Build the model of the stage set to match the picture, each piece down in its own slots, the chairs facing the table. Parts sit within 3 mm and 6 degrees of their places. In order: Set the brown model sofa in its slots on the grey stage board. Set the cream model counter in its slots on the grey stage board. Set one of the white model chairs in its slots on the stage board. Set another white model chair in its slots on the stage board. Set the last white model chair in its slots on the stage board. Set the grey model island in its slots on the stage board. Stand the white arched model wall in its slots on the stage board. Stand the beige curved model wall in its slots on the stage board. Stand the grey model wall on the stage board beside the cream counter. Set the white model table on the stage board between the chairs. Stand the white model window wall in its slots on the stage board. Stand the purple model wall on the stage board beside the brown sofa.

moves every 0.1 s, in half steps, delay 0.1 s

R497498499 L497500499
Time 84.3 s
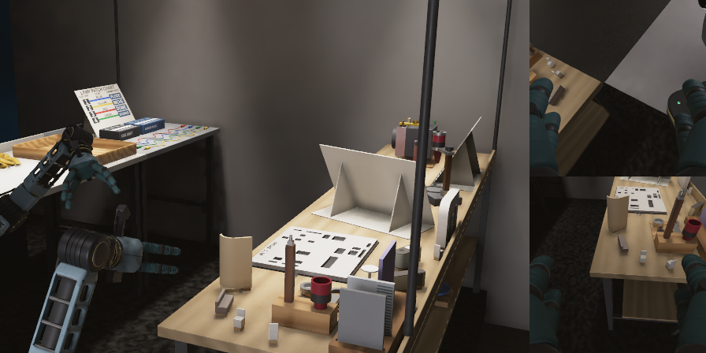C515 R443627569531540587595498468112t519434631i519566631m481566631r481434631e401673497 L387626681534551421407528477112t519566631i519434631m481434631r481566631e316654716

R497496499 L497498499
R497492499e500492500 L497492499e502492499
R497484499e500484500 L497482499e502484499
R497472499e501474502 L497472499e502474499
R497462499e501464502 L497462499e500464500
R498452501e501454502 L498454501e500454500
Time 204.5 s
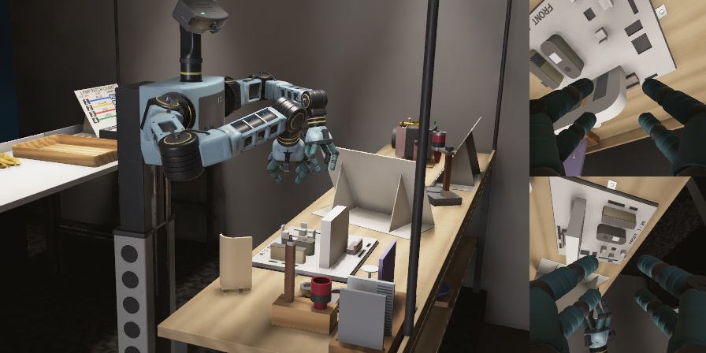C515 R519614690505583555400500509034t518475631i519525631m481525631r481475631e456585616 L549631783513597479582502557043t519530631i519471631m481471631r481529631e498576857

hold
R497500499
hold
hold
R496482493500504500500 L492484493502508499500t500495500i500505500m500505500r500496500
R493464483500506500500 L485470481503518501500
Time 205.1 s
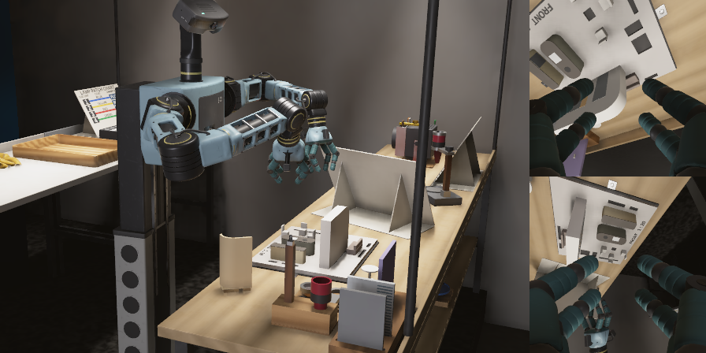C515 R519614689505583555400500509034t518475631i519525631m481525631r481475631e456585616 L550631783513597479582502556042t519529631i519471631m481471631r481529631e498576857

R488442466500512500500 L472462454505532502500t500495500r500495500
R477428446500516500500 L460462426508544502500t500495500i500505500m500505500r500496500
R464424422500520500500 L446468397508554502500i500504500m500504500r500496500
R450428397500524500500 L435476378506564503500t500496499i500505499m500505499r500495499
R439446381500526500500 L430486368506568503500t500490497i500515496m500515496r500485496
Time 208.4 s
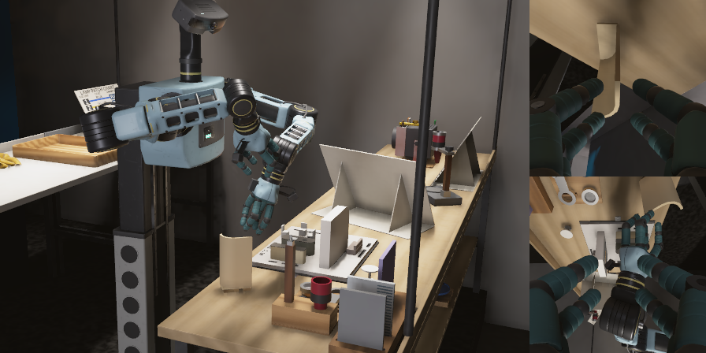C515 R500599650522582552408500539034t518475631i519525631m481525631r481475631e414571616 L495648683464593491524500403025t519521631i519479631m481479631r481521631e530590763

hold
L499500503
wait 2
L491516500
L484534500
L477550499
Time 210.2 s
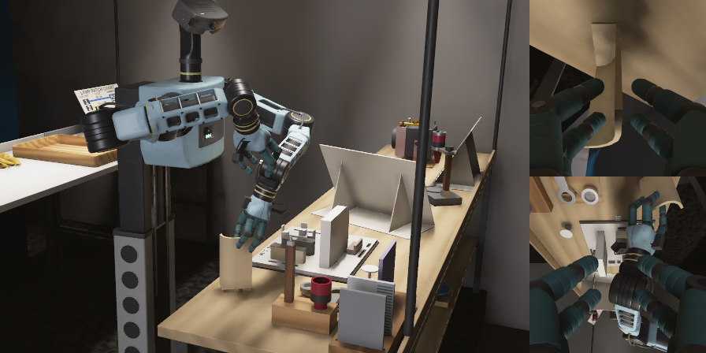C515 R500599651522582552408500539034t518475631i519525631m481525631r481475631e414571616 L490660682464593490524499403021t519519631i519481631m481481631r481520631e528595761

Lt500495500i500505500m500505500r500496500
Lt500495500i500505500m500504500r500496500
Lt500495500i500505500m500504500r500496500
Lt500495500i500505500m500505500r500496500
Lt500495500i500505500r500496500
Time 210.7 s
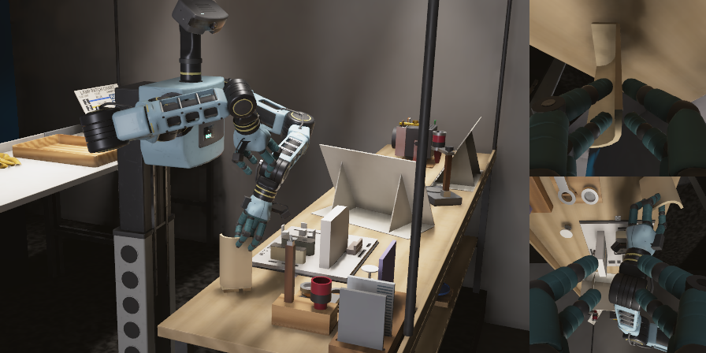C515 R500599651522582552408500539034t518475631i519525631m481525631r481475631e414571616 L490660682464593490524499403006t519511631i519488631m481487631r481514631e528595761

Lt500495500i500505500m500505500r500496500
Lt500500499i500500499m500505500r500496500
Lt500501499i500500499m500499500r500496500
Lt500493497i500509496m500507497r500494497
Lt500482492i500525487m500523487r500478488
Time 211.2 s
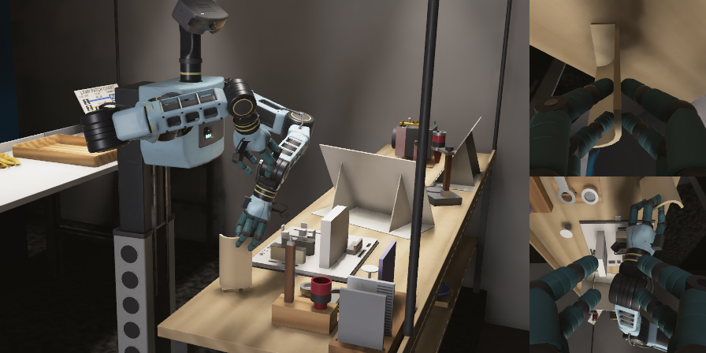C515 R500599651522582552408500539034t518475631i519525631m481525631r481475631e414571616 L490660682464593490524499403004t519510631i519489631m481490632r481510631e528595761

Lt500474485i500537475m500536475r500466476
L499496503t500472482i500540469m500539469r500463471
L500482504500498500500m500538470
L502466508500492500500r500464472
L512448521500478500500
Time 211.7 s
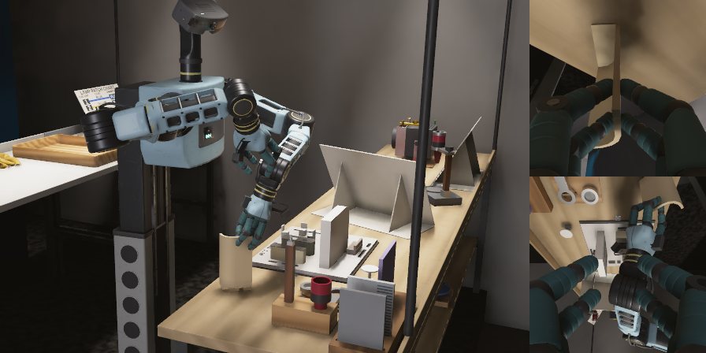C515 R500599651522582552408500539034t518475631i519525631m481525631r481475631e414571616 L490659683464593490525499403000t519507630i519491631m481493631r481508630e528595761

L524438539502464499500
L542434568502450499500
L555438593503438501500
L565446610503430501500
L573454620504426503500
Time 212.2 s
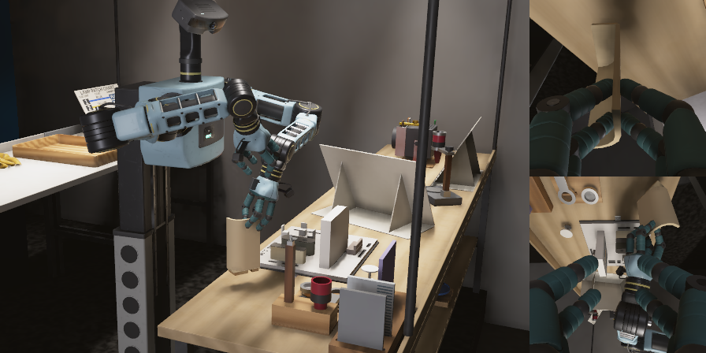C515 R500599651522582553408500539034t518475631i519525631m481525631r481475631e414571616 L497648692469593481550500414000t519507630i519491631m481493631r481508630e535589773

L575462623504426503500e518462654
L575468625504424503500
L576474627504424503500
L576478627504424503500
L577482629504424503500
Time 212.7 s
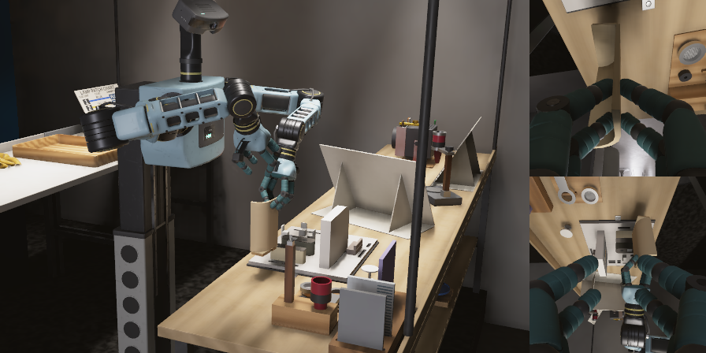C515 R500599651522582553408500539034t518475631i519525631m481525631r481475631e414571616 L511641715480593469586501448000t519506630i519491631m481493631r481508630e538582803

L577486629504424503500
L577490629504424503500
L577492629504424503500
L577494629504424503500
L579498628502424504500
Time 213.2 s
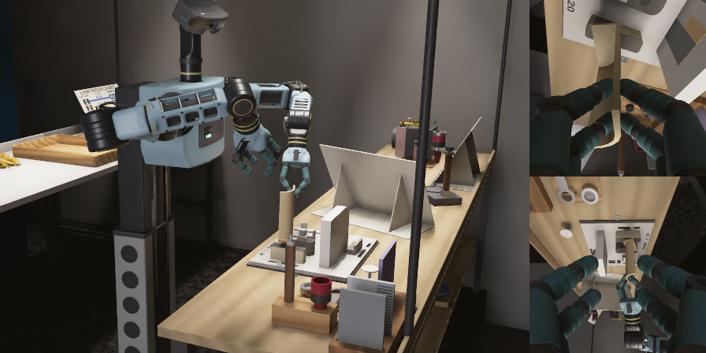C515 R500599651522582553408500539034t518475631i519525631m481525631r481475631e414571616 L527639739496593464600503496000t519506630i519491631m481493631r481508630e528580832

L579500628502424504500
L579504628502424504500
L579506628502422504500
L579510628503422501500
L578514626501422502500
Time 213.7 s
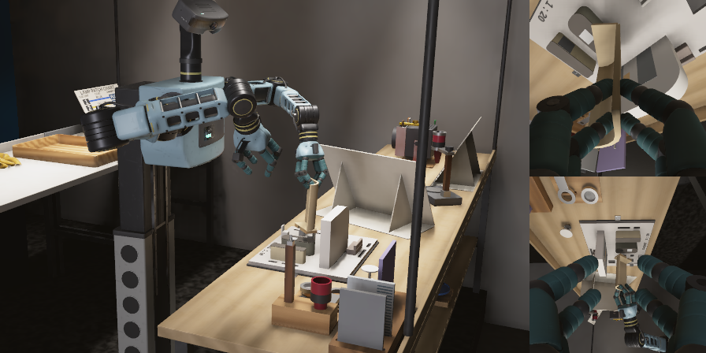C515 R500599651522582552408500539034t518475631i519525631m481525631r481475631e414571616 L542639762511593466590506544000t519506630i519491631m481493631r481508630e510578850

L577520624501424502500
L575526621501426502500
L570534615501430502500
L557544596501436502500
L545550573501446502500
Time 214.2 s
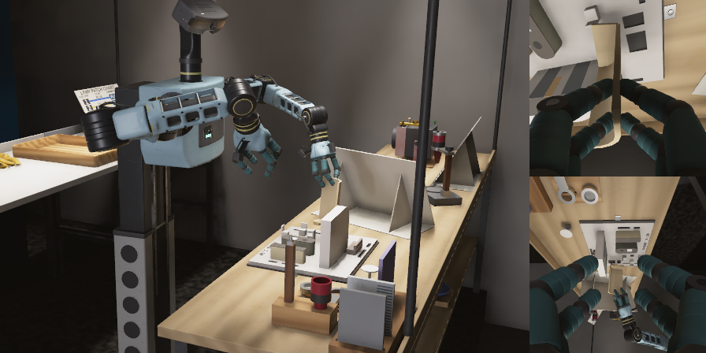C515 R500599651522582552408500539034t518475631i519525631m481525631r481475631e414571616 L557644785524594475558507581000t519506630i519491631m481493631r481508630e498577857

L528552546501462502500
L514550526502476499500i500540468m500537471r500464473
L504536511
hold
hold
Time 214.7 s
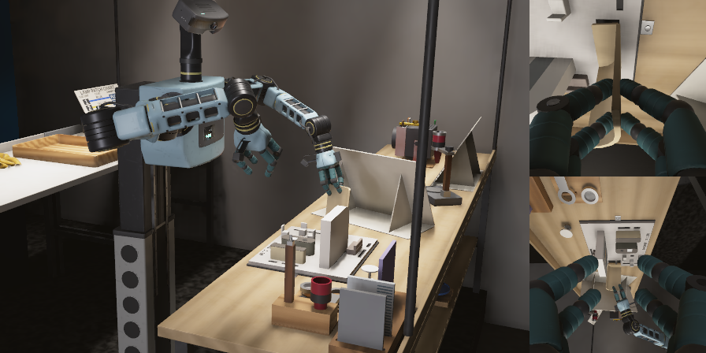C515 R500599651522582552408500539034t518475631i519525631m481525631r481475631e414571616 L562653793528594481540507592000t519507630i519491631m481493631r481508630e497578857

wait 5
L497498499
hold
hold
hold
hold
L500504500498504501500
L500508500496506502500
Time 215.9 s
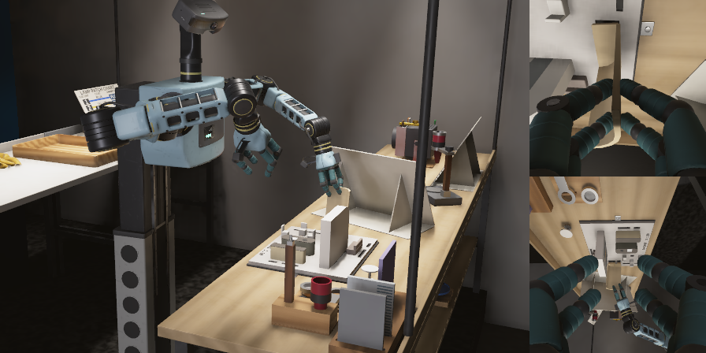C515 R500599651522582552408500539034t518475631i519525631m481525631r481475631e414571616 L562654793528594481539507592000t519507630i519491631m481493631r481508630e497578857

L500512500496508502500r500465474
L498512501496506502500
L499512498
L503508496
L504504498499500498500
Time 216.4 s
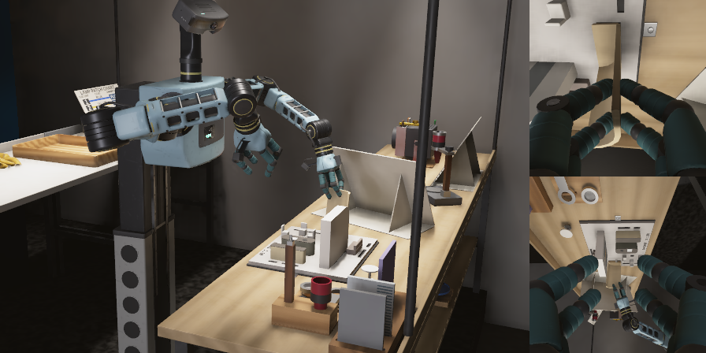C515 R500599651522582552408500539034t518475631i519525631m481525631r481475631e414571616 L562656792526594478543509590000t519507630i519491631m481493631r481508630e498579857

L498504501497500495500
L491504505496500493500
L489502506495500491500
L491502509
L495500507
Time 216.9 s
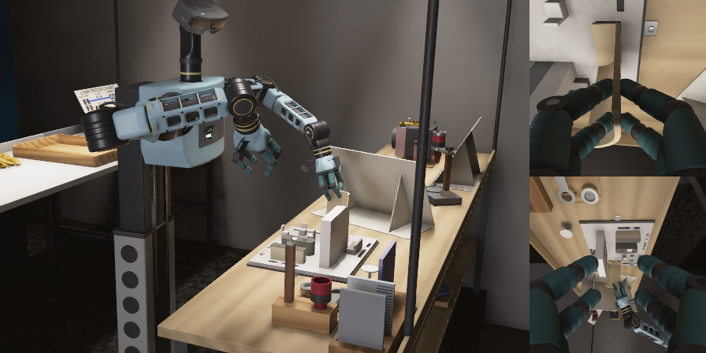C515 R500599651522582552408500539034t518475631i519525631m481525631r481475631e414571616 L562657793529593477543509590000t519506630i519491631m481493631r481508630e497579857

L499500510
L498500508502500499500
L496502502504500498500
L494502497505500497500
L492504490507500496500
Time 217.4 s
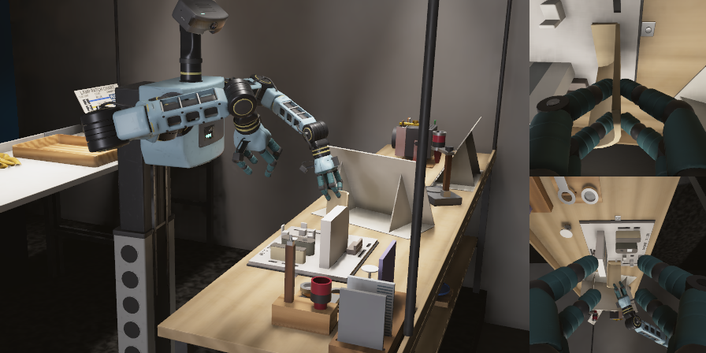C515 R500599651522582552408500539034t518475631i519525631m481525631r481475631e414571616 L562657794530592477543508590000t519506630i519491631m481493631r481508630e496578858

L492504489509500495500
L493506488509500495500
L493508488
L494508489
L494506494502500499500
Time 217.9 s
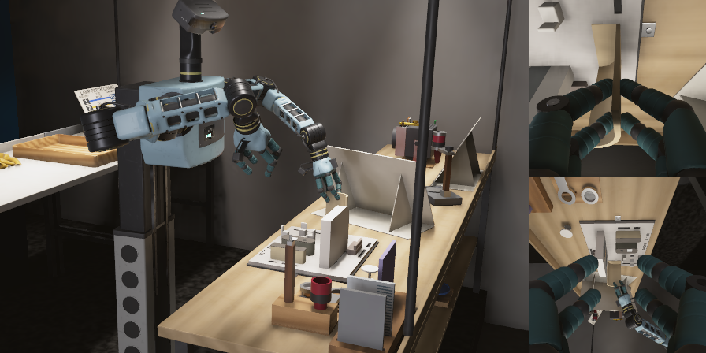C515 R500599651522582552408500539034t518475631i519525631m481525631r481475631e414571616 L561659792533593481543503590000t519506630i519491631m481493631r481508630e498579857

L496502497i500540467r500465475
hold
hold
R505496488494494494500t500502500i500497500m500497500r500503500 Lt500484492i500526485m500523487r500479489
R515494473487486489500t500510497i500486496m500486496r500515496 L500500500t500498499i500503499m500502499r500498499
R532502450477476479500t500504499i500495499m500495499r500506499 L500498500t500502500i500498500m500498500r500502500
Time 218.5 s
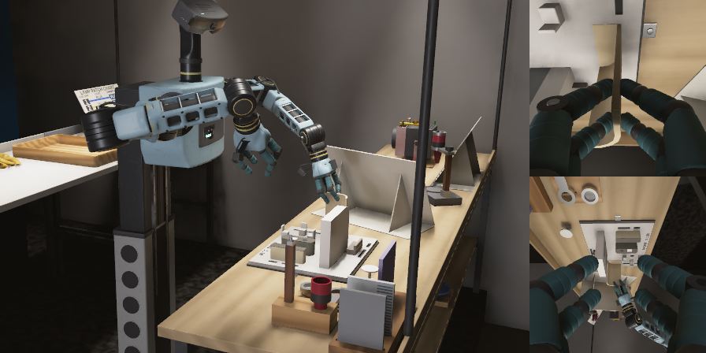C515 R500599651522582552408500539033t518476631i519525631m481525631r481475631e414571616 L560659791533593482543502590000t519507630i519491631m481493631r481508630e498579857

R549516432468466474500t500511497i500484495m500483495r500517495 Lt500504500i500496500m500496500r500504500
R566532416459456468500t500497502i500504502m500505502r500495502 Lt500508500i500493500m500492500r500507500
R574544407452450467500m500506502 L498496501t500509500i500492500m500492500r500508500
R579554402449446466500t500494502m500509503 L495480503t500506500i500495500m500494500r500505500
R581560403446444468500 L489460506i500498500m500498500
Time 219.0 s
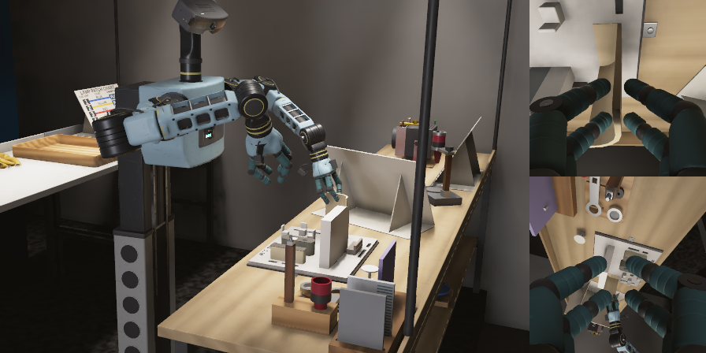C515 R510602638526588541403521515020t518481631i519517630m481517630r481484630e422574614 L561659791533593482543502590014t519515631i519485631m481485631r481515631e498579857

R581566406444444469500 L484436509
R581570407443442472500 L482418510
R581576410443442474500 L495420503
R582580412440442478500 L509434495
R582584416438442479500 L513458491
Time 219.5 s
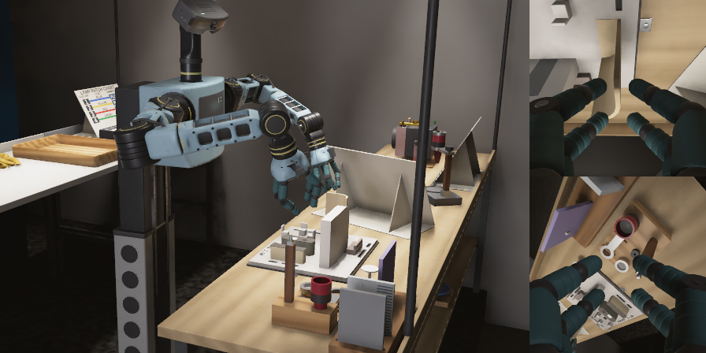C515 R526615620531593521412537469026t518479631i519521631m481521631r481479631e434579613 L559648792533593482543502590019t519517631i519482631m481483631r481517631e493577859

R581590419438442482500
R578592425438442486500
R574596432439442488500
R567594443442446493500
R561592453447450495500e547528515
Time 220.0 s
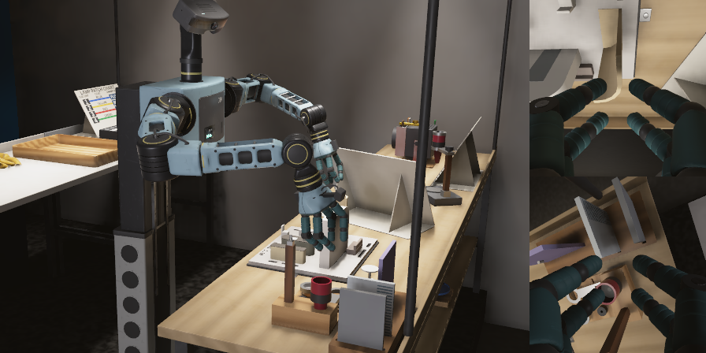C515 R542632604538593499436525427026t518479631i519521631m481521631r481479631e445586614 L561643791533593482543502590019t519517631i519482631m481483631r481517631e494577859

R550580466454460495500
R538566477462468498500
R523542487474480498500
hold
hold
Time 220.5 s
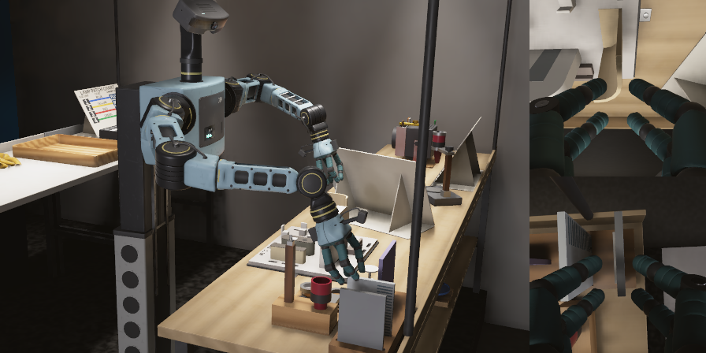C515 R551647597541590484459502409026t518479631i519521631m481521631r481479631e453591617 L561643791533593482543502590019t519517631i519482631m481483631r481517631e494576859

hold
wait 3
R497498499
hold
hold
R497500499
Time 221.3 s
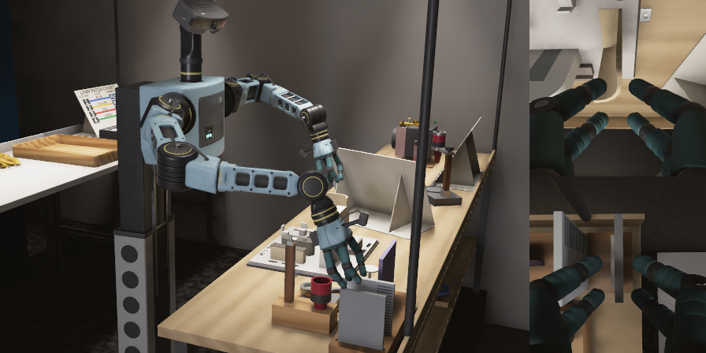C515 R552648596542589482460500408026t518479631i519521631m481521631r481479631e453591617 L560643791533593482543502590019t519517631i519482631m481483631r481517631e494576859

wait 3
R498498501
R504506498
R511522494500498500500
R518540490
R523552487
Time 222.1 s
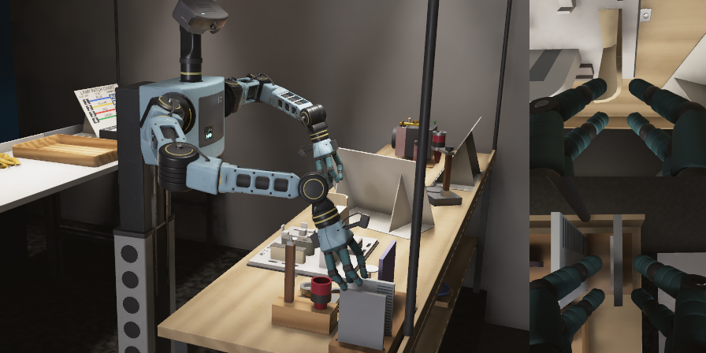C515 R553650595542589482461500408026t518479631i519521631m481521631r481479631e454592617 L560643791533593482543502590019t519517631i519482631m481483631r481517631e494576859

R524554489
R520546491499500498500
R513534495
hold
hold
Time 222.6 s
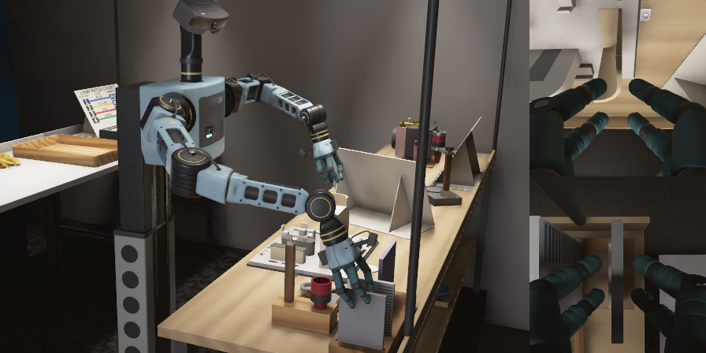C515 R557659594542589482461500408026t518479631i519521631m481521631r481479631e460595620 L561643791533593482543502590019t519517631i519482631m481483631r481517631e494576859

R500502500 L498498501
hold
hold
hold
Rt500505500i500496500m500495500r500505500
hold
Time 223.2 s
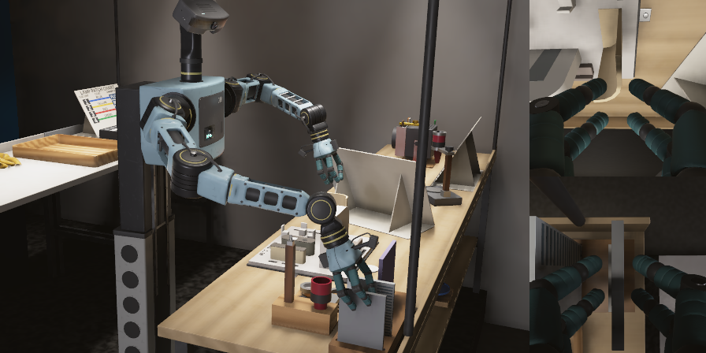C515 R557659594542589482461500408026t518479631i519521631m481521631r481479631e461596621 L561642791533593482543502590019t519517631i519482631m481483631r481517631e494576859

Rt500505500i500495500m500495500r500505500
Rt500505500i500495500m500495500r500505500
Rt500505500i500496500m500495500r500505500
Rt500505500i500496500m500495500r500505500
Rt500505500i500496500m500495500r500505500
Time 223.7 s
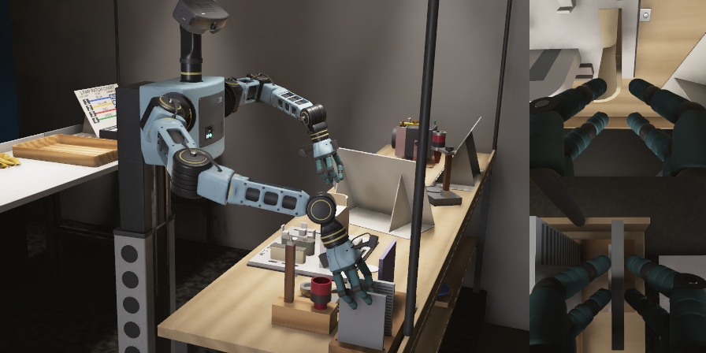C515 R557659594542589482461500408011t518487631i519515631m481514631r481486631e461596621 L561642791533593482543502590019t519517631i519482631m481483631r481517631e494576859

Rt500505500i500496500m500495500r500505500
Rt500501500i500495500m500499500r500501500
Rt500510495i500485493m500484492r500516492
Rt500520488i500470482m500469481r500530481
Rt500528481i500462470m500460469r500540469
R498488501t500527483i500463472m500461471r500538471
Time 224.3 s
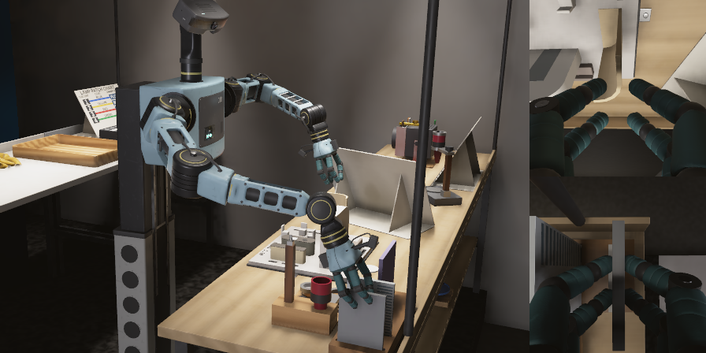C515 R557660593542589482461500408004t518491630i519511631m481510631r481490631e461596621 L561642791533593482543502590019t519517631i519482631m481483631r481517631e494576859

R496468502t500526484
R496440502
R498410501
R498382501
R498360501
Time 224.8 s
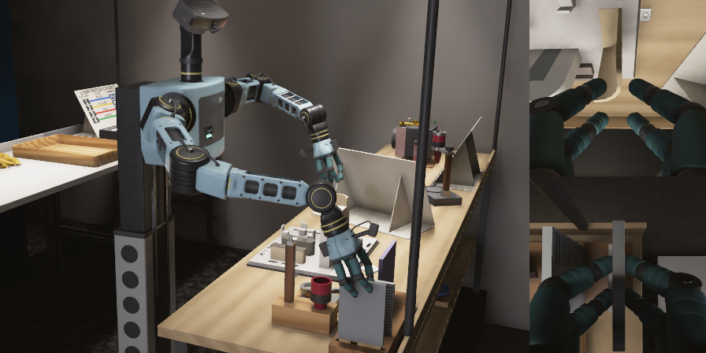C515 R557651594543589482461500408003t518491630i519510630m481510631r481491630e459594620 L561642791533593482543502590019t519517631i519482631m481483631r481517631e494576859

R496348505
R493342513
R484354538
R472380574
R462410610502500499500
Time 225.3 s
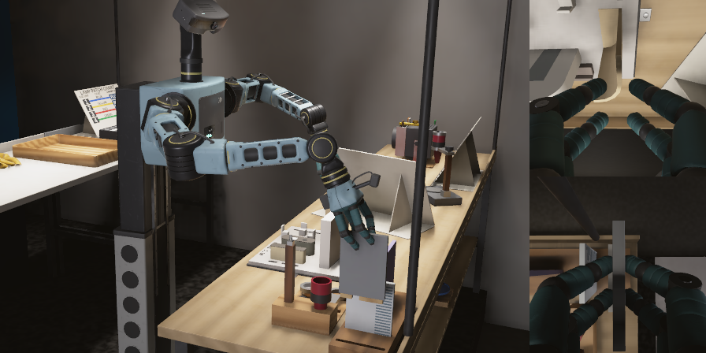C515 R557623596543589482461500408003t518491630i519510630m481510631r481491630e458585617 L561642791533593482543502590019t519517631i519482631m481483631r481517631e494576859

R454438632
R450460646
R448478654503500501500
R447490657505500502500
R447502657
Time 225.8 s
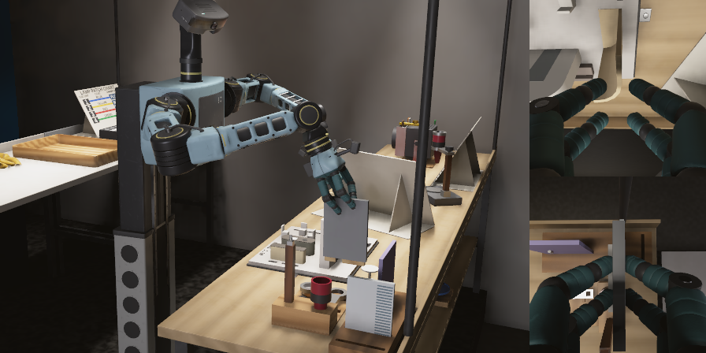C515 R548613622544588482461501408003t518491630i519510630m481510631r481491630e452582615 L560642791533593482543502590019t519517631i519482631m481483631r481517631e494576859

R447510657
R447518657504498500500
R447524657504498500500e533508509
R448530654506500499500e542514514
R448536654507500501500
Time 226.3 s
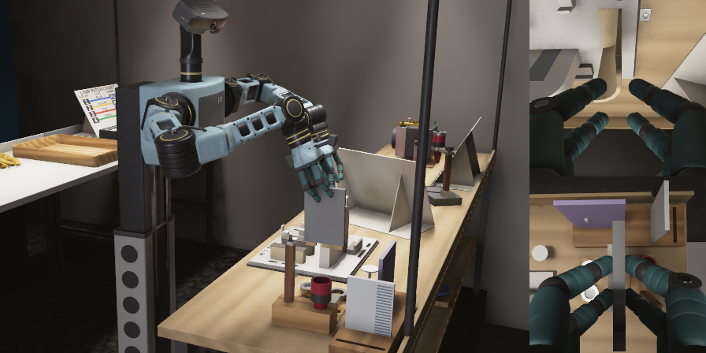C515 R539615651544588484461503408003t518491630i519510630m481510631r481491630e454583616 L561642791533593482543502590019t519517631i519482631m481483631r481517631e494577859

R449540651507500501500
R449544651507500501500
R449548649507500501500
R449552649506500499500
R448554647506498499500t500525485i500463472m500462471
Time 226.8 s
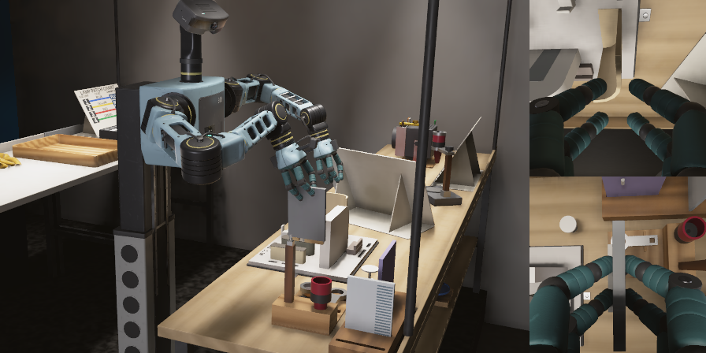C515 R530624680544589487461506408003t518491630i519510630m481510631r481491630e466588621 L561642791533593482543502590019t519517631i519482631m481483631r481517631e494577859

R449558644508498498500
R451562643509498500500e585532584
R452572636509500500500e581516586
R456578627509500500500e573508588
R461584608e555520579
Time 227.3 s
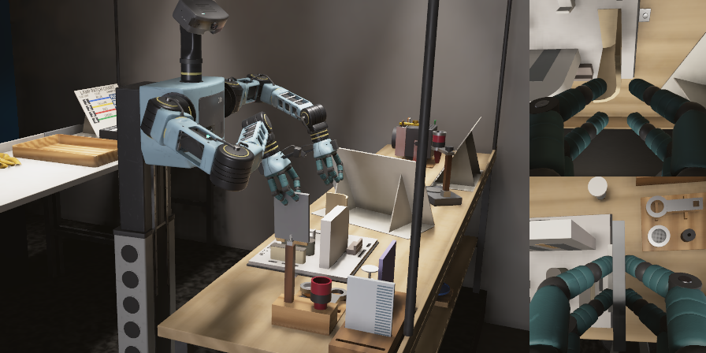C515 R521636707545589491461510409003t518491630i519510630m481510631r481491630e483596636 L561642791533593482543502590019t519517631i519482631m481483631r481517631e494577859

R468586584506500499500
R476580556506498499500
R485570531
R492552514
R495532503
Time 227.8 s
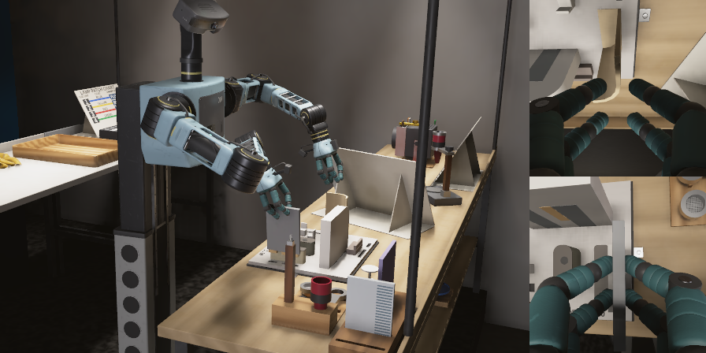C515 R516651721545589494461513409003t518491630i519510630m481510631r481491630e490601648 L561643791533593482543502590019t519517631i519482631m481483631r481517631e494576859

hold
hold
Ri500463471
hold
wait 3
R496498497
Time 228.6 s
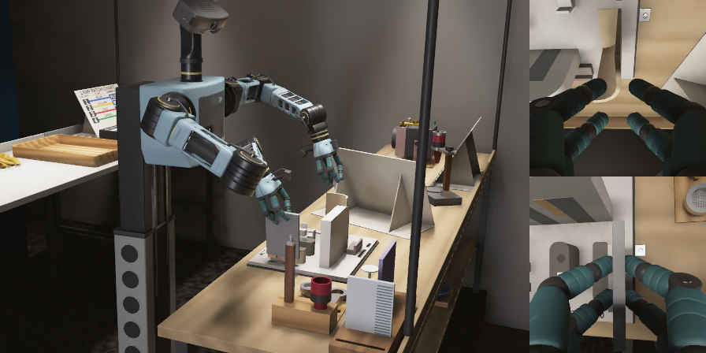C515 R516654721545589494461514409003t518491630i519510630m481510631r481491630e489603648 L561643791533593482543502590019t519517631i519482631m481483631r481517631e494576859

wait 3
R498500496
R499504498500502500500
R499508498
R499512498498502501500
R499512498
R499512498
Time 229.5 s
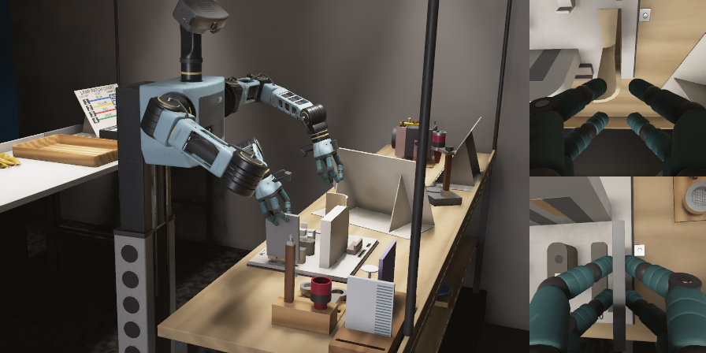C515 R516655721545589494461513409003t518491630i519510630m481510631r481491630e489603648 L561643791533593482543502590019t519517631i519482631m481483631r481517631e494576859

R503508496
R504506495
R503502496498500496500
R497502499499500494500
R492502498
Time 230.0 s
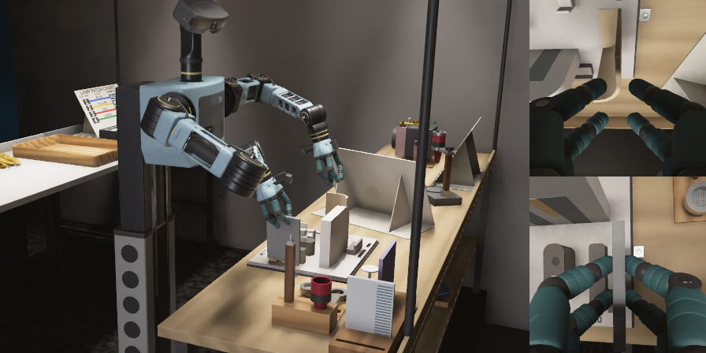C515 R517657721545589493461513409003t518491630i519510630m481510631r481491630e489603649 L561642791533593482543502590019t519517631i519482631m481483631r481517631e494576859

R488502495
R490500490
R490500490t500524485i500462470m500461470r500537472
hold
R495500496
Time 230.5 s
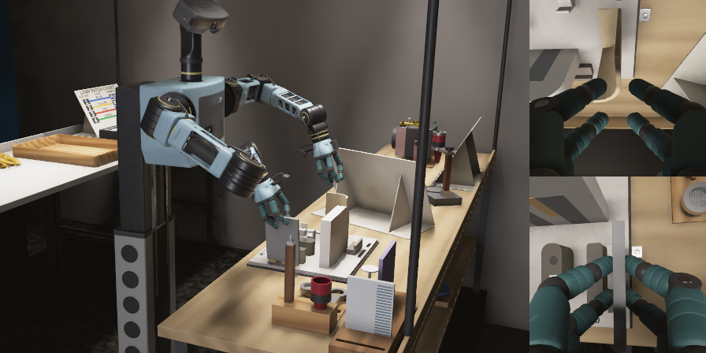C515 R516657720547588493461513409003t518491630i519510630m481510631r481491630e488604648 L561643791533593482543502590019t519517631i519482631m481483631r481517631e494576859

R499502503496502502500
R501502506495500503500e516492521
R502502512490500503500e524488528
R505502513490500503500e526484531
R503502514489500504500e525484534
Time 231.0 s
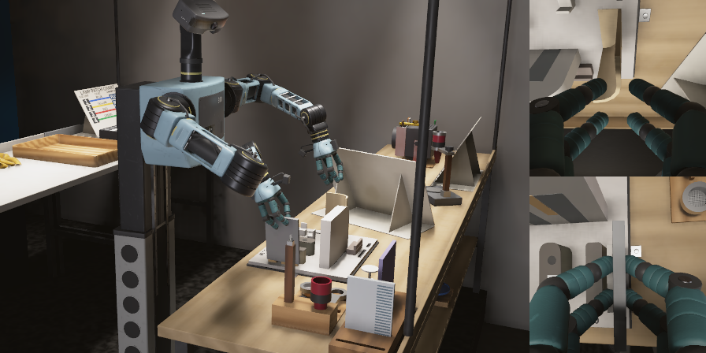C515 R516658721546588490460510409003t518491630i519510630m481510631r481491630e490603650 L561643791533593482543502590019t519517631i519482631m481483631r481517631e494577859

R503502514489500504500e525484532
R502502512489500504500e524484535
R503502514490500503500e523484533
R503502514490500503500e520484532
R502504512493500504500e516486530
